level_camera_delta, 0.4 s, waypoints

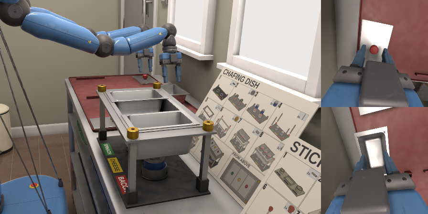R 70 380 1515, 12 95 -28, -94 1 -35, 52. L -67 422 1890, 10 95 -28, -94 0 -35, 49. Base. Camera 490, 1 32 95, 100 -4 0

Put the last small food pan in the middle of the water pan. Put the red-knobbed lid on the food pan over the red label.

R501520503501501501500 L500502499501500500500 B500500500
